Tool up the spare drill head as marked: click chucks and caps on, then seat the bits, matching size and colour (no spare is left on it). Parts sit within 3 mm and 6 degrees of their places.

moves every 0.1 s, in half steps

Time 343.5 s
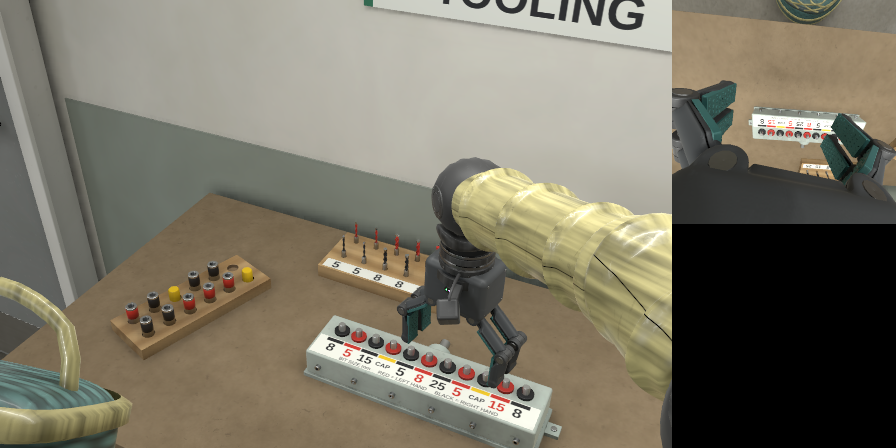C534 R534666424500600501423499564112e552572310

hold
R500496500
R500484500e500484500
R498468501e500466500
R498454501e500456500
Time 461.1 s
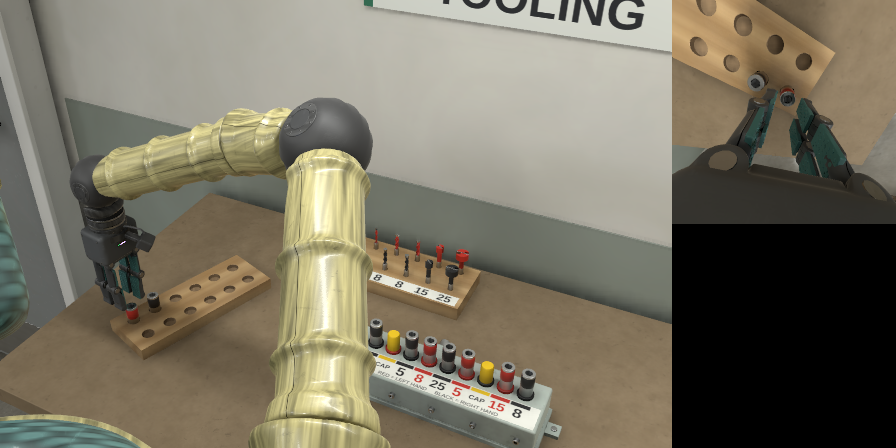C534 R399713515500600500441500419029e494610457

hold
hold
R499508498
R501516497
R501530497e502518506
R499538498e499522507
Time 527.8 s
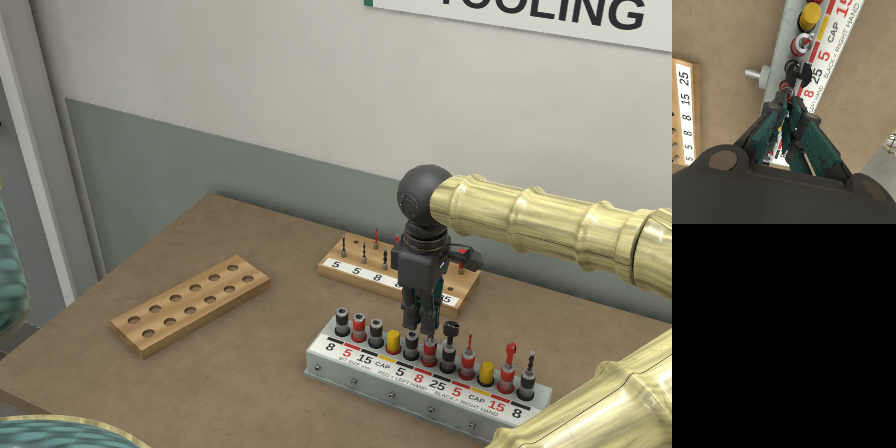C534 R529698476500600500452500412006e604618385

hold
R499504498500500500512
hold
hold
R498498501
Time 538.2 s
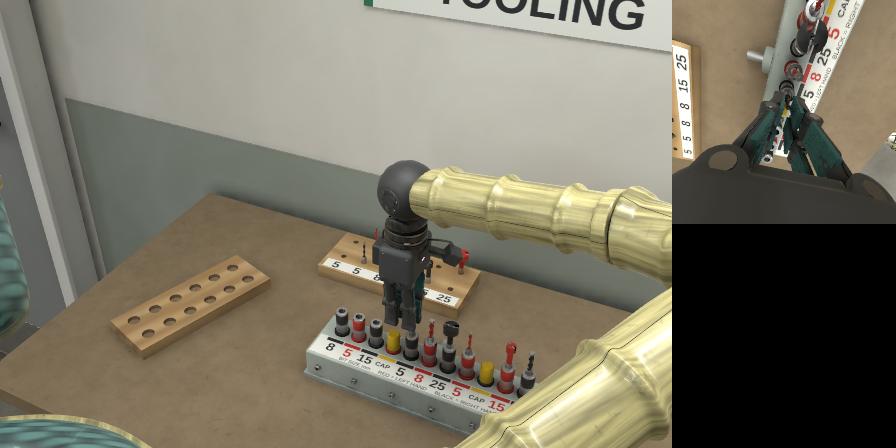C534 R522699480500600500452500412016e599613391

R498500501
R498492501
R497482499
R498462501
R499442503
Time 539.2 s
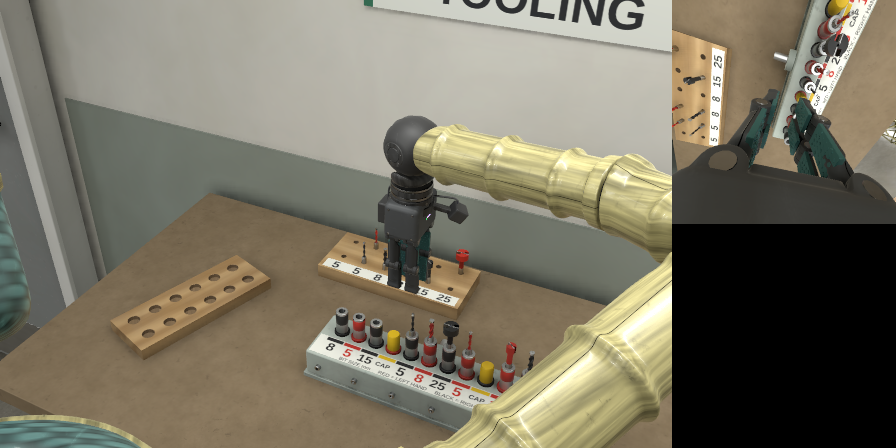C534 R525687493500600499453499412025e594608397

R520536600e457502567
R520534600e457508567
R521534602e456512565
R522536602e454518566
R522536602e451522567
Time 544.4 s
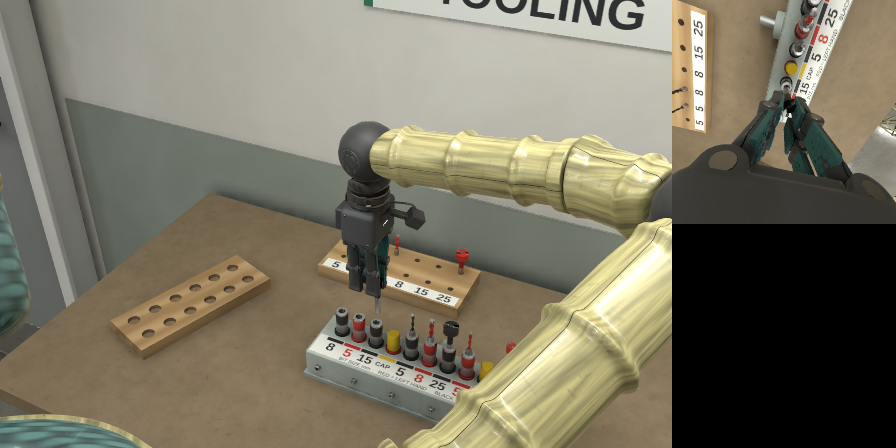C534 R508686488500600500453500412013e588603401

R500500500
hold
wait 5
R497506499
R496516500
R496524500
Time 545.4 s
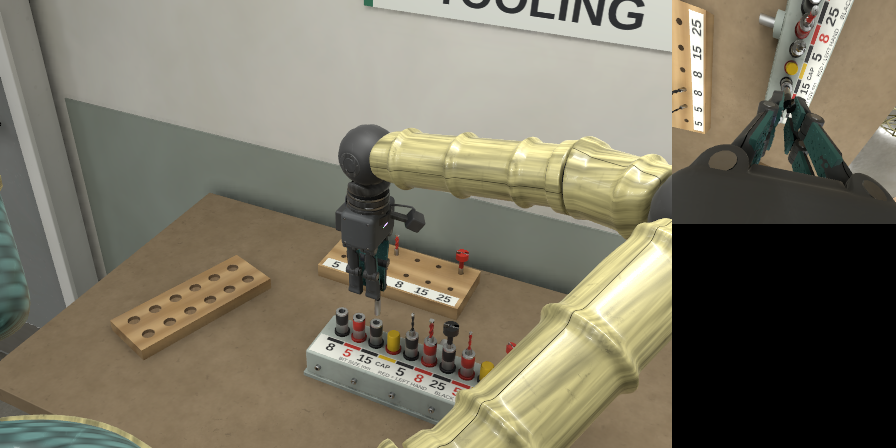C534 R508688488500600500453500412013e588603402

R498526501
R499526498
R497526499
R498528501e501514508
R500532500e503518507
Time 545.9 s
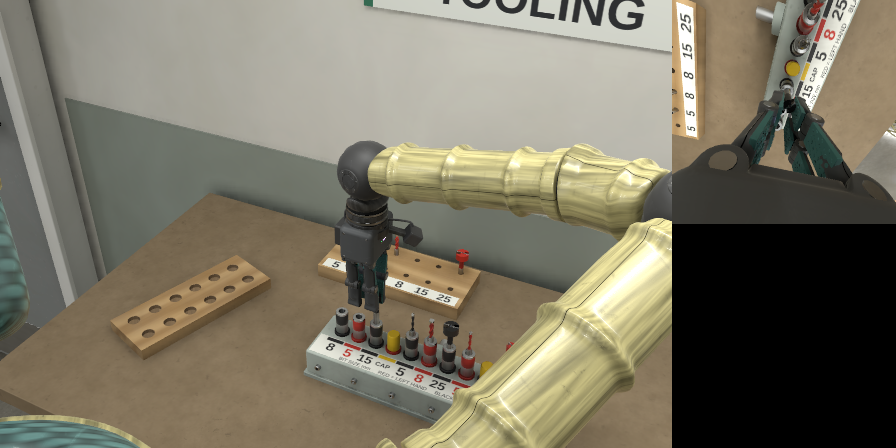C534 R508695488500600500453500412013e587605404

R500532500
R500526500
R500516500
hold
R500508500
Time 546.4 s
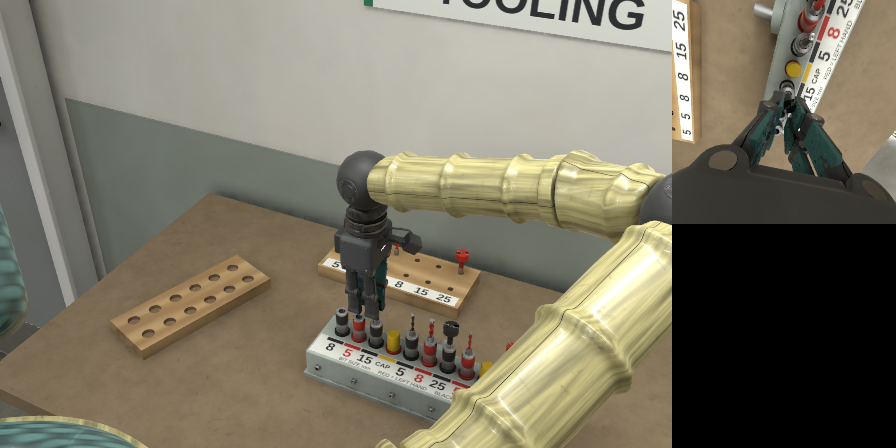C534 R508698488500600500453500412013e587606405

R500502500
hold
hold
R500502500500500500512
hold
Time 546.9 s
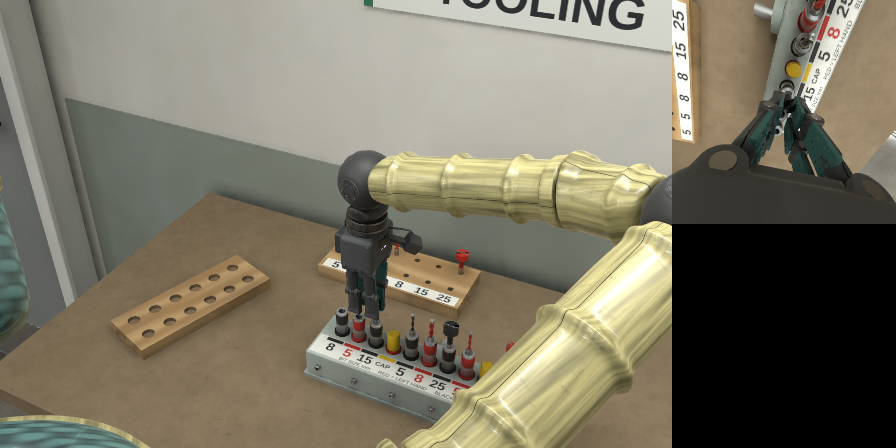C534 R508698488500600500453500412016e588606405

hold
hold
R497492499
R497482499
R498464501
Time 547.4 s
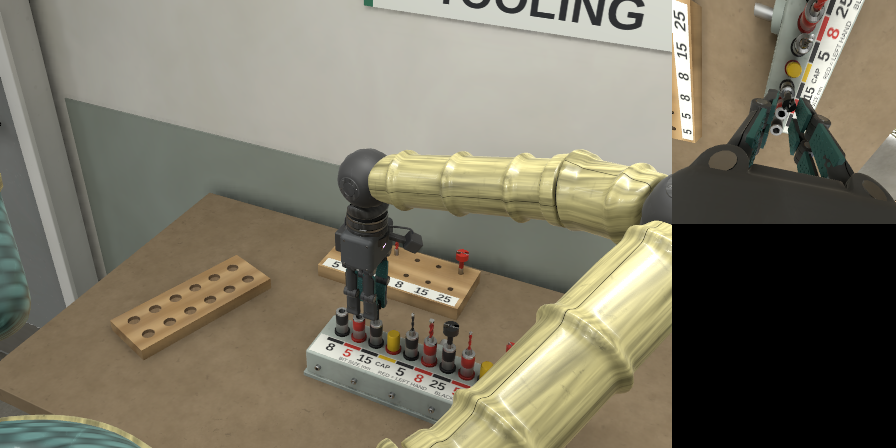C534 R508697488500600500453500412025e588606404

R498442501e503486486
R499434513500500500491
R501446532
R502472560
R502502584e462498549
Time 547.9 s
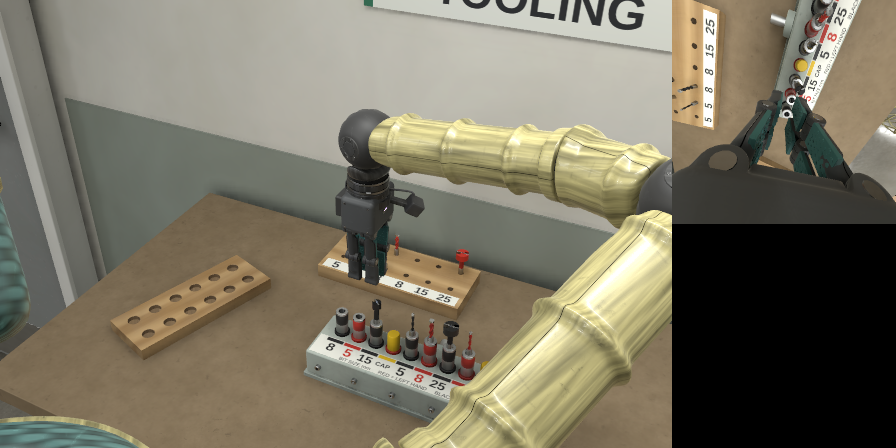C534 R508684495499600500453499412016e585601405

R503522597e456508560
R505528601e454514564
R503528603e450518565
R503528603e447520564
R504528605e445524563
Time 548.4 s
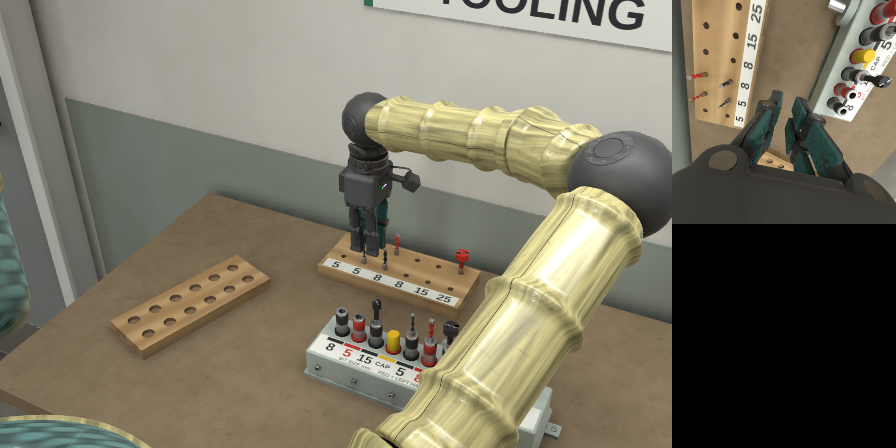C534 R510690521499600499453499412016e571605422

R504526605e443530564
R503528603e438532564
R503528603e436538563
R504528605e429544563
R503528603e425550563
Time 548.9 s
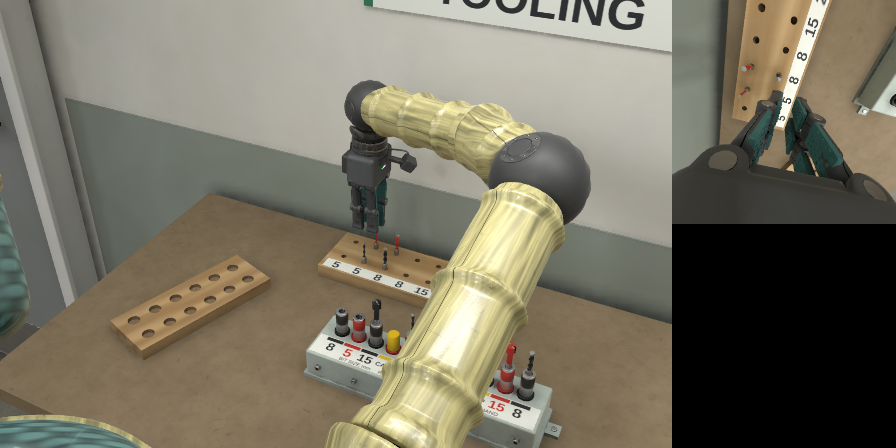C534 R511698550499600499453498412016e554615440

R504532594e425554559
R501536578e434554548
R501538552
R500532526
R501522508
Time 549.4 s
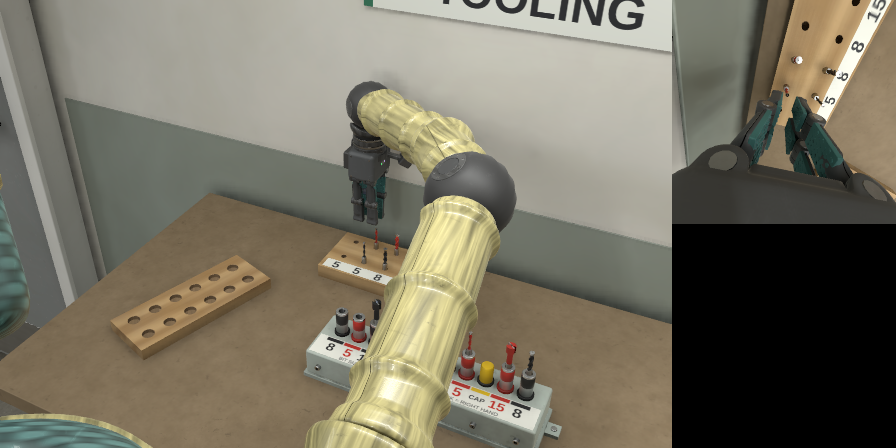C534 R512707567499600499453499412016e538627452

R500510500
R499504498
hold
hold
hold
R499504498
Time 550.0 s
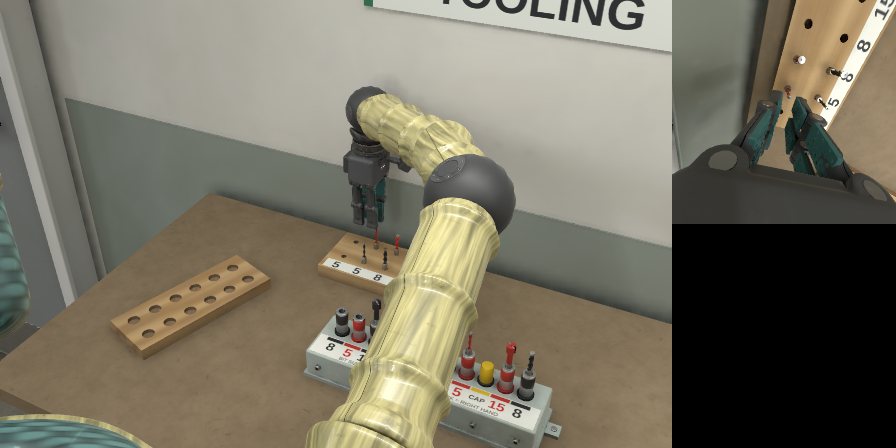C534 R512708567500600500453500412016e539628452

R498512496
R497524497
R497532499
R497528499
R499518498
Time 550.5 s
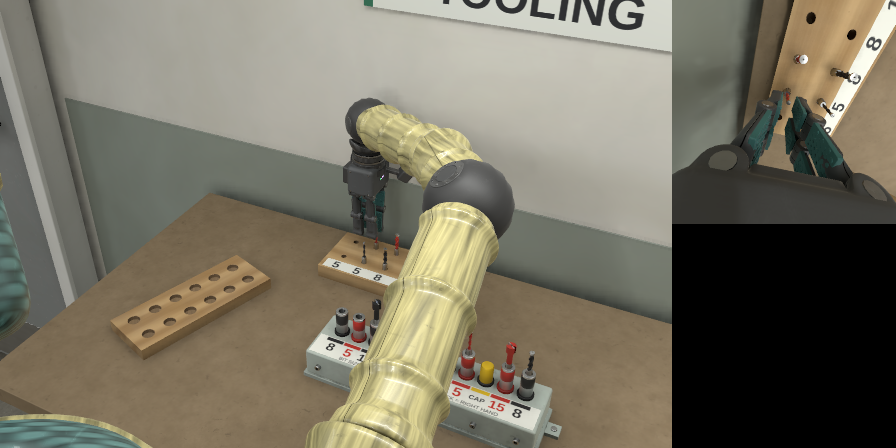C534 R511715567500600500453500412016e538630452

R499510498
R500506500
hold
hold
R499498498500500500484
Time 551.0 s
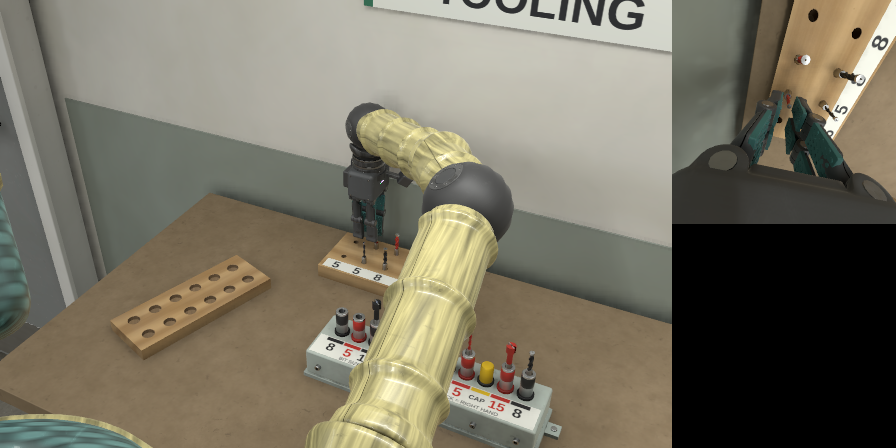C534 R511717567500600500453500412016e538631453

hold
hold
hold
hold
hold
R497486499
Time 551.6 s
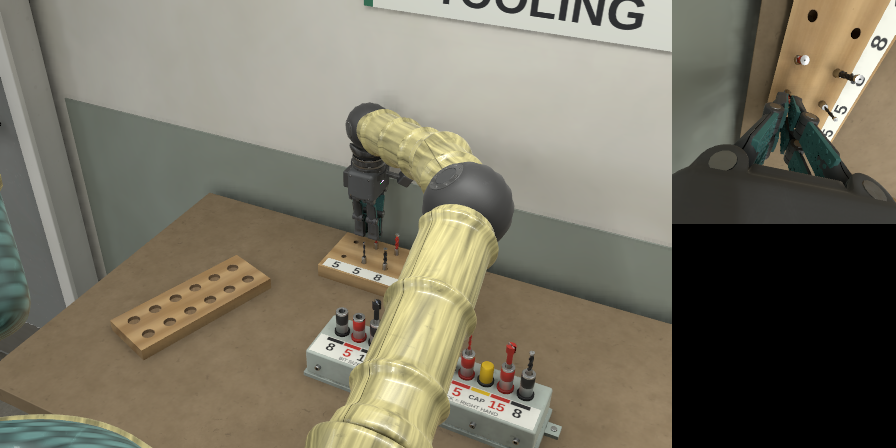C534 R511716567500600500453499412003e539631453

R497470499
R499444498e504478494
R499424492e511464484
R494418466e533446470
R490428437e554436455
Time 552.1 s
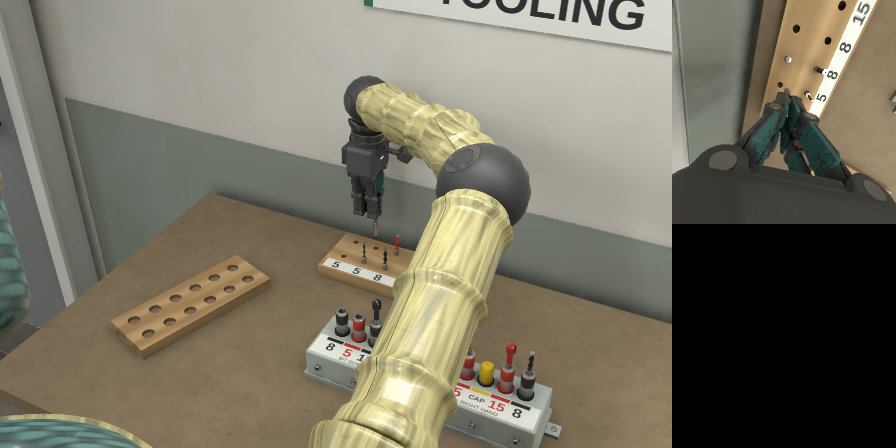C534 R510700562500600500453500412003e542622449

R490448411500500500500e571436443
R487466395e575442437
R484474389e574452435
R484474389e568460436
R484474387e562464436
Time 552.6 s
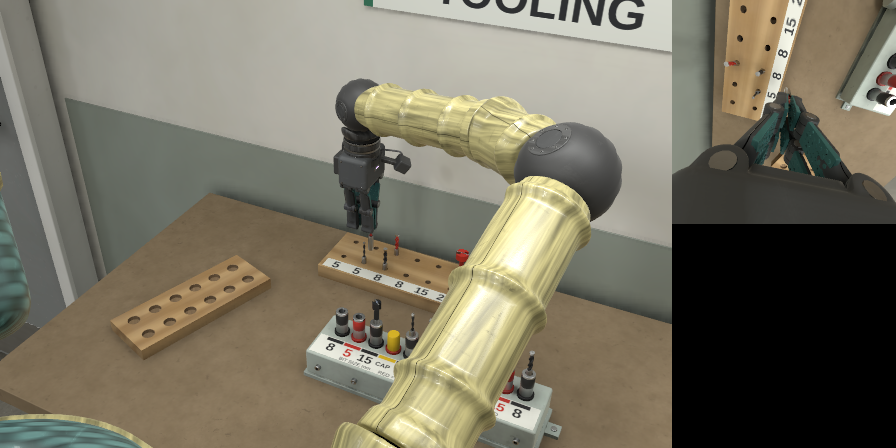C534 R507691534500600501453501412003e561607432

R484474387e557468436
R484474389e552474440
R483474390e550476439
R483474390e548480440
R483476392e544486441
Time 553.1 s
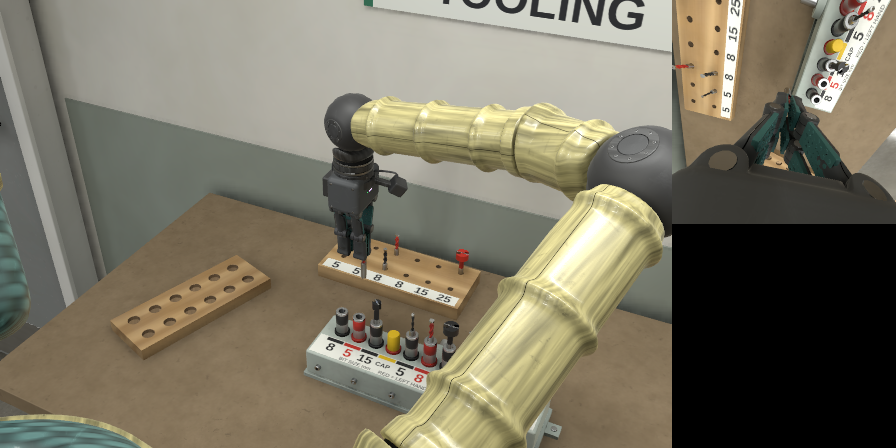C534 R503684505500600501453501412003e576600415

R487488405e536492452
R490502428e527498466
R493516459e515504485
R496524482e506508499
R498518494
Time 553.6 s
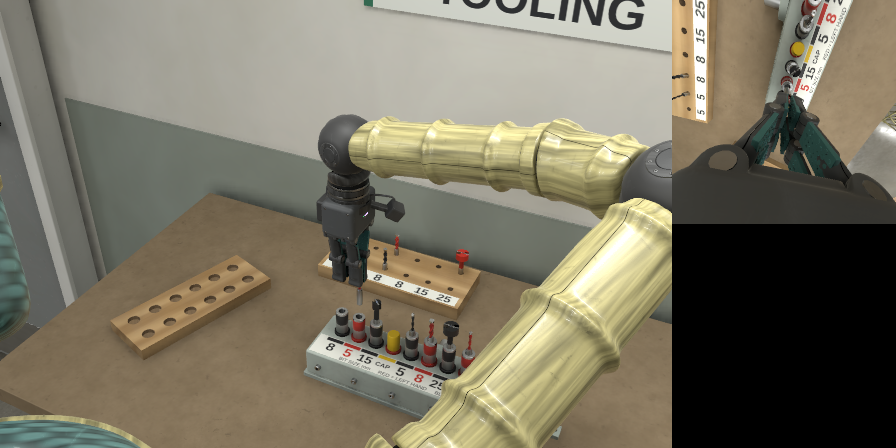C534 R501686491500600500453500412003e582600407

R499508498
hold
hold
R498500501
hold
hold
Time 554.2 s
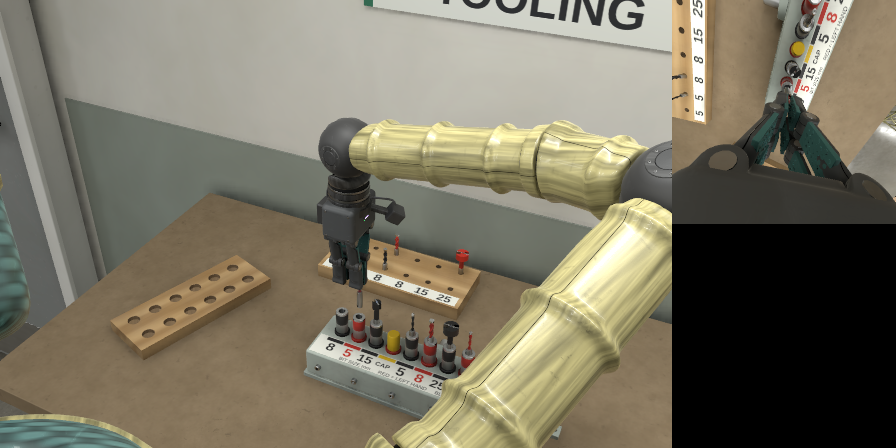C534 R501687491500600500452500412003e582600407

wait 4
R497506499
R497514499
R497522499
R498526501
R500528500
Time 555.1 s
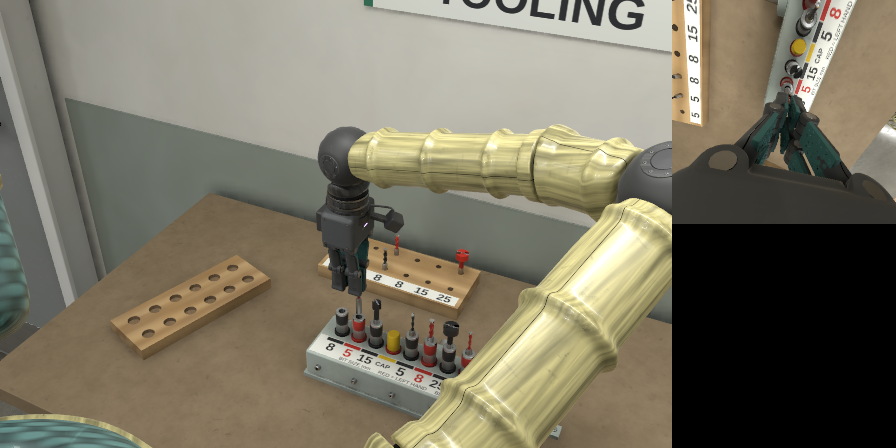C534 R501691492500600500452500412003e582601409

R499526498
R499528498
R500534500e501518508
R500532500
R500526500
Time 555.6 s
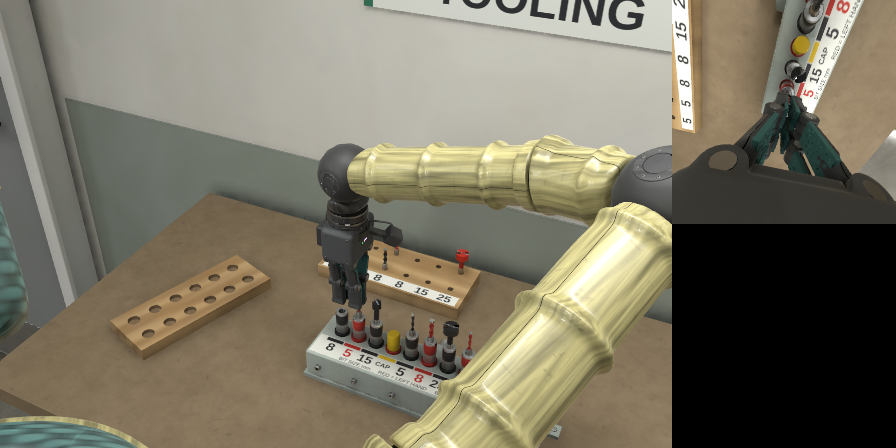C534 R501698491500600500452500412003e582603410

R500516500
hold
R500508500
R500502500
hold
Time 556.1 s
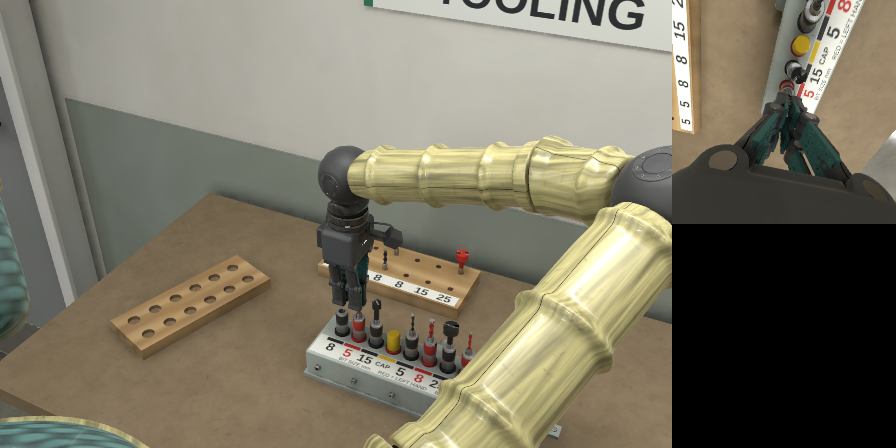C534 R501698491500600500452500412003e582603410

hold
R498502501500500500510
hold
hold
hold
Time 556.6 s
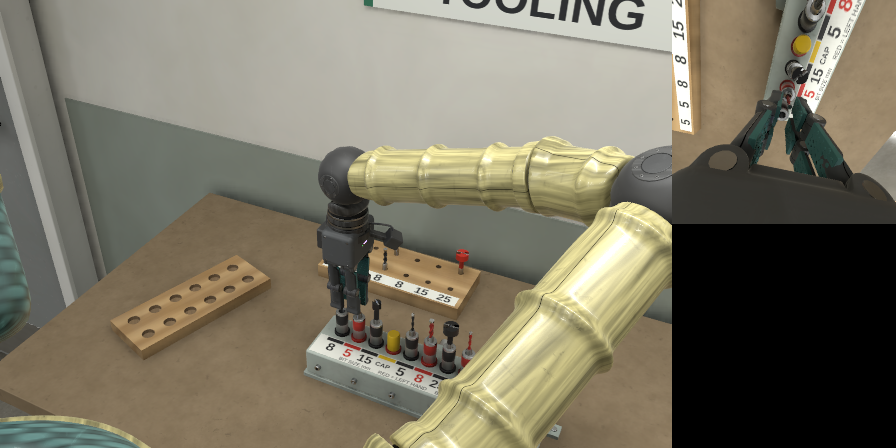C534 R501699492500600500452500412016e581603411

R499492498
R499480498
R498462501
R499442503500498500500e503486488
R503440516500492500503
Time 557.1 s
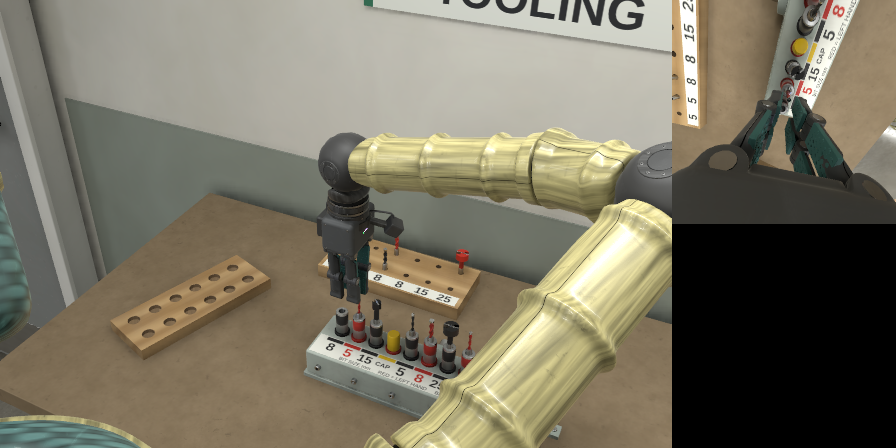C534 R501691492500600500453500412016e582601409

R509456535500486500500
R513486560500478500500
R518514582500470500500e476520541
R523532593500466500500e472530551
R524538596500464500500e469532553
